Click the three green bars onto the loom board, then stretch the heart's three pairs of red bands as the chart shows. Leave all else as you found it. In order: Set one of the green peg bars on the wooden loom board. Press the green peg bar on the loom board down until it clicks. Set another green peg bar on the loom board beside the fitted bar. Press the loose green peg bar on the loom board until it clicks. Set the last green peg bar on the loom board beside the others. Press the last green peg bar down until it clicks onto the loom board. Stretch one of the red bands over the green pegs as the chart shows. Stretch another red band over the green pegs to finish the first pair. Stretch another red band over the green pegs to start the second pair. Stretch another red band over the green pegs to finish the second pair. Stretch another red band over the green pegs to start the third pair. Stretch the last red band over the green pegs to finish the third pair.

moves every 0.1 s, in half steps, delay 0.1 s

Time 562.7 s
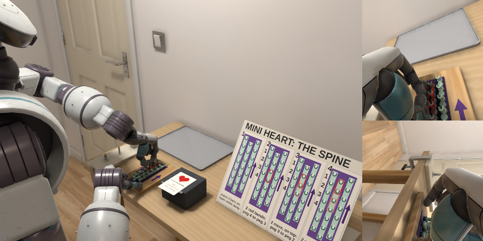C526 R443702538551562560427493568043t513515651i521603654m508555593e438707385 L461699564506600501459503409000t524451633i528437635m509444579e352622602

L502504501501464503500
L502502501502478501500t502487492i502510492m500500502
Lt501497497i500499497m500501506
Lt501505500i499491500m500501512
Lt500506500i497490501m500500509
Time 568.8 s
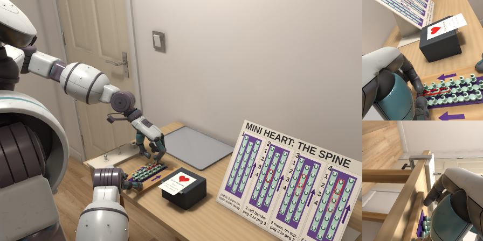C526 R443702538551562559428493569043t513515651i521603653m508555593e437707385 L463695567503600493409505540001t524457633i527426635m509445593e338597605

Lt500499500
hold
L506502500502500505500t500503500i499497500
L514504490506502515500t500507500i499493500
L524504479511506525500t500510500i499490500
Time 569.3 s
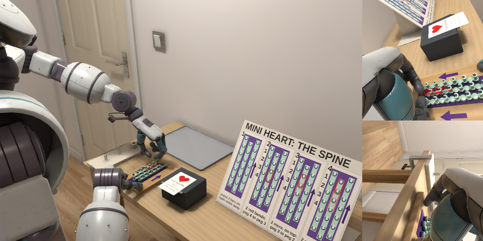C526 R443702539551562560428493569043t513515651i521603653m508555593e437707385 L464695567500600494408502540002t524458633i527425635m509445593e339596605

L530504474515508531500t500509501i499492500e596476510
Rt511501501 L531508477514508528500t500506500e597476506
L525516481509506522500
L515518486506504515500t500501500
hold
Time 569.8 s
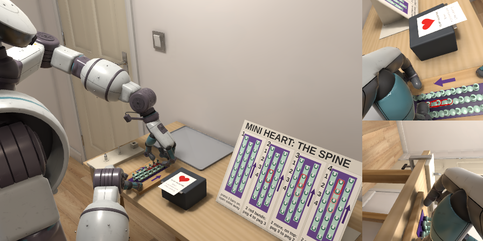C526 R443702538551562560428493569043t513515651i521603653m508555593e437707385 L470697561478597505413477544017t524468633i525416635m509445593e361592606

L502504501502500501500
hold
hold
L503508503
L503514503
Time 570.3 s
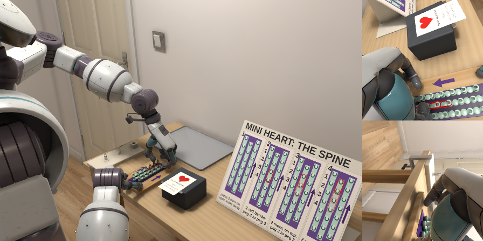C526 R443702538551562560428493569043t513515651i521603653m508555593e437707385 L470698561476597507414476544017t524468633i525416635m509445593e364592606

L502514501
L502510501
Rt510501501
hold
hold
Ri506496500 L501504504497500501500
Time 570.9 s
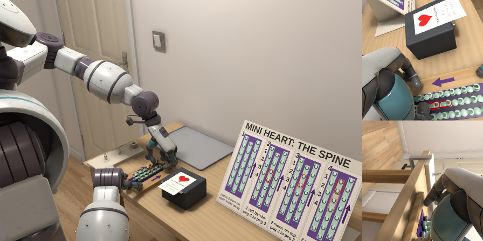C526 R443702538551562560428493569043t513515651i521603653m508555593e437707385 L470700561476597507414476544017t524468633i525416635m509445593e365593606

L501506504
L501506503
L501506503
hold
Ri505495501 L499504504
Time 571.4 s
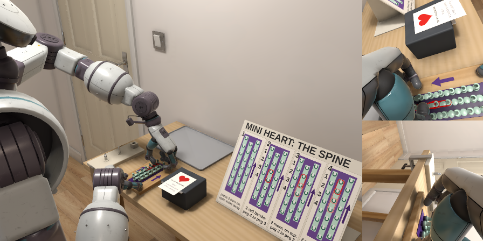C526 R443702538552562559428493569043t513515651i521604653m508555593e437707385 L470701561476597506414476545017t524469633i525416635m509445593e365594606

Rt510500501 L498506506
L498506506
L499506504
L499506504
hold
L499506504
Ri505495501
Lt500502502
hold
L499506504t501503502
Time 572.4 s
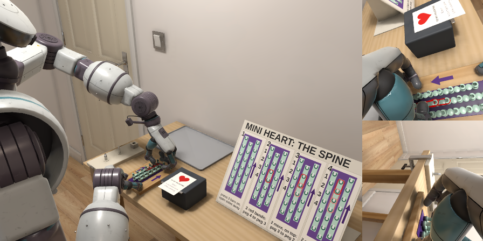C526 R443702538551562560428493569043t513515651i521603653m508555593e437707385 L469701561476597506414476545015t524467633i525416635m509445593e364594606

L496506505
Ri506494501 L496508505t501504502
L496508505
L499506504
L499506504t500501500
L499506504t499500500
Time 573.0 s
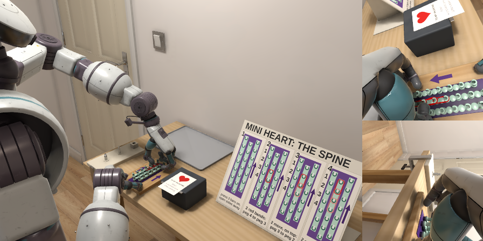C526 R443702538551562560428493569043t513515651i521603653m508555593e437707385 L468701561476597506414476545018t525469634i525416635m509445593e363594606

Ri505495501 L498506506
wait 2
L501506503
hold
Ri506495500
L501500504
L501496503500502500500
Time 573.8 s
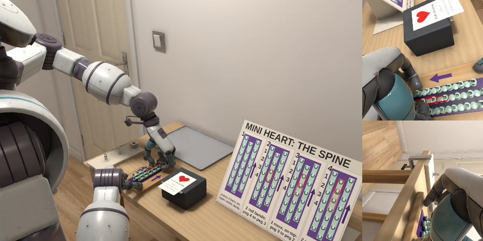C526 R443702538551562560428493569043t513515651i521603654m508555593e437707385 L468701562476597506414476545017t524468633i525416635m509445593e363594606

Ri505495500 L506496500
L510500497
Lt500499500
hold
hold
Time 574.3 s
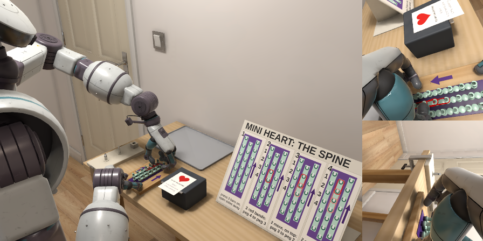C526 R443702538551562560428493569043t513515651i521603653m508555593e437707385 L469700561476597507414476545018t524469634i525416635m509445593e364594606

L501502503500498500500
hold
L501504503
L501506503
L501506503
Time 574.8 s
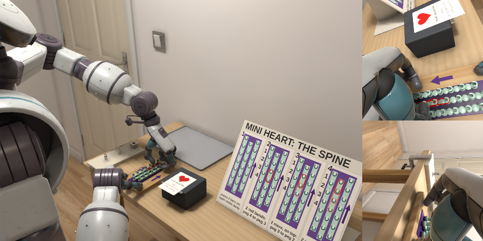C526 R443702539551562559428493569043t513515651i521603653m508555593e437707385 L469701561476597507414476544017t524468634i525416635m509445593e364594606

Ri505495501 L501506503
L501506504
Lt500500499
L501504504
L499506504
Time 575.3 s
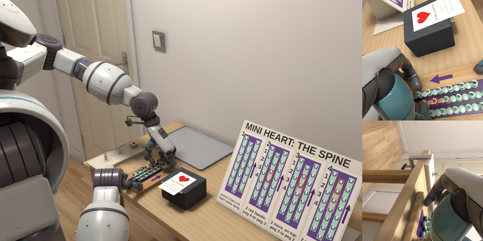C526 R443702538551562560428493569043t513515651i521603653m508555593e437707385 L469701561476597507414476544017t524468633i525416635m509445593e364594606

hold
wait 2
Lt500501501
L501502504498500495500e494496500
Rt511501502 L498500506495500490500
L497496508494500487500
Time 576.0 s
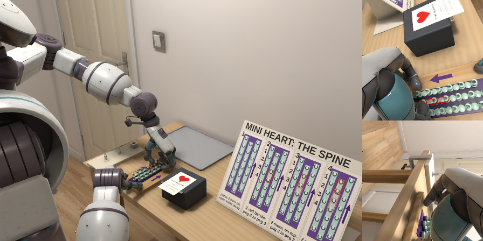C526 R443702538551562560428493569043t513515651i521603653m508555593e437707385 L469701561477597506414477545017t524468633i525416635m509445593e363594606

Rt511501501 L498492506
L502486507
L507478511
Rt510501501 L508478513
L506488508
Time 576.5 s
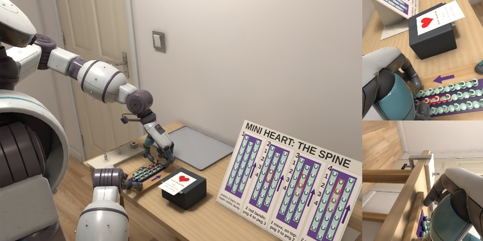C526 R443702538551562560428493569043t513515651i521603653m508555593e437707385 L468698563483598504412483545017t524469634i525416635m509445593e357593606

hold
hold
R504498501 L497470503t500498500i500502500
R506462496t513498502i505497502 L490442505500498500500t500501500i500498500
R510430478t510493502i504502502 L476444509499490489500t500505500i499494500e440476496
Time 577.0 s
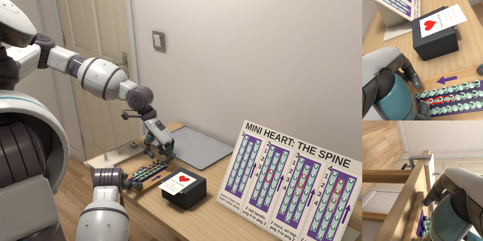C526 R443701538551563559428494569042t516516652i523603654m508555593e438707386 L469693564483598503413483545017t524468634i525416635m509445593e356592606

R512414453t502489501i497511501 L462464506500480481500t500509501i499491500e410490492
R516420436t497491500i495510500 L449478508501474477500t499511506i498490506e391506486
R520430431 L444486508500474475500t497511512i497490512
R521446439i498502499 L446490509500474475500t497510515i497490516
R516460455 L445490511500474475500t499509513i499494512
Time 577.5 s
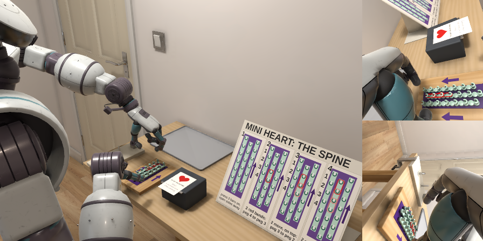C526 R447681525550564558427495569057t522505654i522611655m508555593e446705384 L459683566499600502404499529035t523480640i523403642m509445593e331591604

R508480475e505496491 L444490510500474475500t501508507i500492506
Re496500499 L444490510500474475500t502507503i500492502
L444492508500476475500i500493501
L446492509502476475500t500505500
L451492508501476477500t499503500
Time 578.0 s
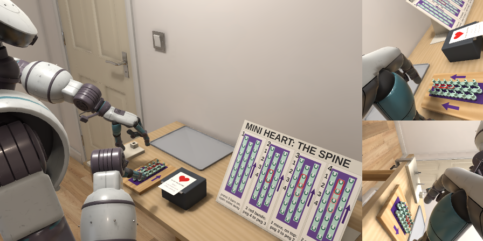C526 R449676519550564558427495569058t522504653i522611654m508555593e449704381 L445680569523597505403523505054t523492653i521389654m509445593e302594593

L453492507501476477500
L451492508501476477500t499501500
R500500500e500500500 L449492508500476477500e428512444
Re497500501 L451492508500476477500e430520440
L452492509501476477500e439518445
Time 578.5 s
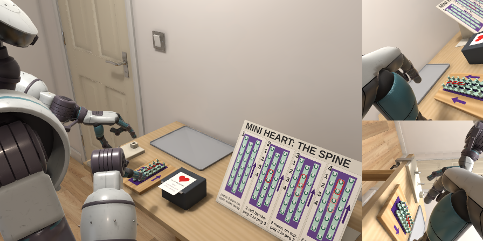C526 R449676519550564558428495569058t522504653i522611654m508555593e449704381 L432676571542590512411543484058t522496653i522388655m509445593e281594579

L458494505501480479500e451510453
L471494505501484484500e467510466
L484496503501490492500e481506481
L493502502e494504492
hold
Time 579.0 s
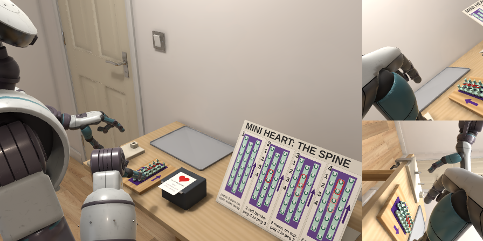C526 R449676519551564558428495569058t522504653i522611654m508555593e448704381 L423674573553582520423557470058t522496653i522388655m509445593e269597568

hold
hold
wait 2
L499498497
hold
hold
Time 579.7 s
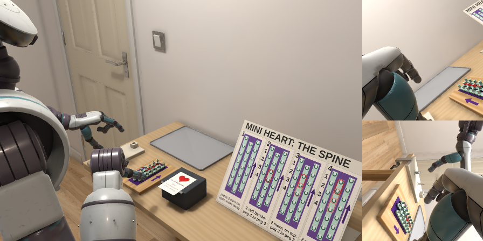C526 R449676519551564558428495569058t522504653i522611654m508555593e448704381 L423674573553582521423557470058t522496653i522388655m509445593e269597567

hold
R493516521t500503500i500496500e500502500 L520506498499504508500t500496500i500502500e532482536
R488532542t500505500i500494500e483510526 L540514495496508518500t500492500i500506500e565470569
R484544558i500494500e469516540 L560522493492512525500t500490496i500509497e586476581
R482548566t500504500i500495499e469514542 L569526490491514531500t501489489i501510491e597492580
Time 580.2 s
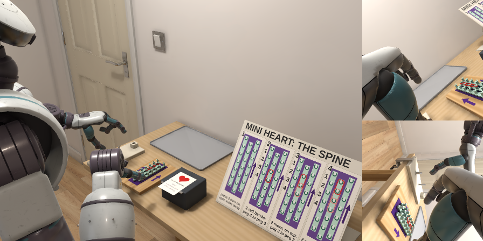C526 R447679524551564558428495569054t522506653i522608654m508555593e447704383 L426675572549586518419552471054t522492653i522391655m509445593e276594574

R481544561t500504500 L572522487491514531500t502489483i502510486
R483544549t500503499i500499500 L570524486491514531500t502493486i503509484
R488544530t500505500i500494499m500500499 L570524486491514531500t501496491i501503492
R495542513t499500500i500500499 L573524485491514533500t501496496i501503495
R499542504t499500499 L573524485491514533500t500494497i499501501m500500499
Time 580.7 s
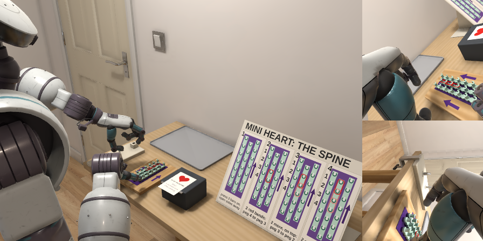C526 R443692538551564557428495569045t522512653i522602654m508555593e440707392 L445683568524597506405524480030t524477635i524407637m509445593e303596593

R499540502 L573526485491514533500t500501500i500500499m499500500e632496547
R500526500t500500499m500500501 L572526487490514530500t500502502i500500499
Rt499500500 L573524489490514530500t500496501i501507497m500500498
L565526489492512529500t500501499i500500499m501500500
Rt499500500 L553526489493510525500t500498498i500502499
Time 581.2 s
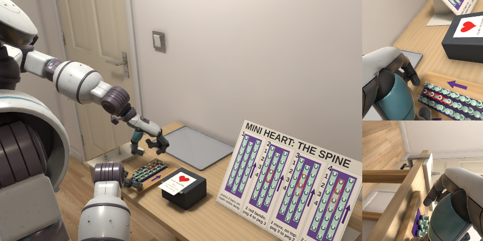C526 R443699539551564558428495569046t521513652i522603653m508555593e439707388 L463690565494600496401493492027t524475635i525409635m508445593e339595605

Rt501500500 L532534492495506513500t500502499i500498500m500500501
Rt501500500 L511540498499502504500e534508501
L498528499t500501500
hold
R500500500499500502500 L499502502
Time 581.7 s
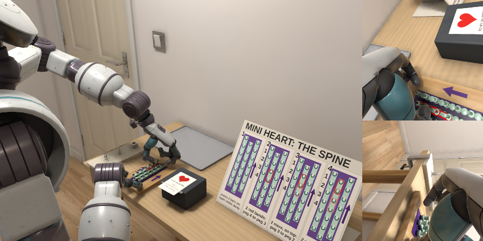C526 R443699539551564558428495569046t521513652i522603653m508555593e439707388 L471699563481598494402481498026t524474633i525410635m509445593e356596606

hold
L500500500
R500502500
R500506500
R500510500
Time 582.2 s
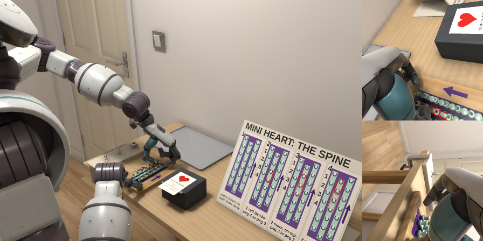C526 R443700539550565558428495569046t521513652i522603653m508555593e440707388 L470699563482598494402481498026t524474633i525410635m509445593e356596606

R500514500t499500500
R500516500t499500500
R502518501
R502518501t504500500
R504520501i500500501
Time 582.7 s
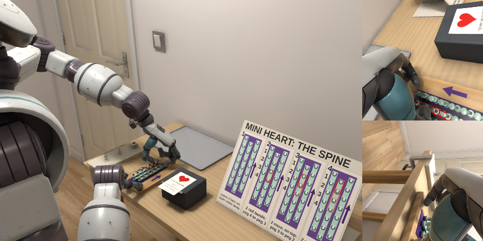C526 R443702538551564558428495569046t515513652i521603653m508555593e439707387 L470698563482598494402482498026t524474633i525410635m509445593e356596606

R503522503t508500501
R503524503t509500501i501500501
R503526503t510500501
Rt511500501
Rt513500501
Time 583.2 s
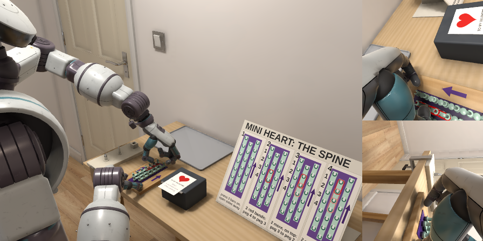C526 R443702538551563559428494569045t513513651i520603653m508555593e439707386 L470698562482598494402482498026t524474633i525410635m509445593e356596606

Rt514500501
Ri502500501
hold
R505528504t513501501i502501500 L503506503
L504510506
Ri503501500 L504510506
R502528505 L503508503
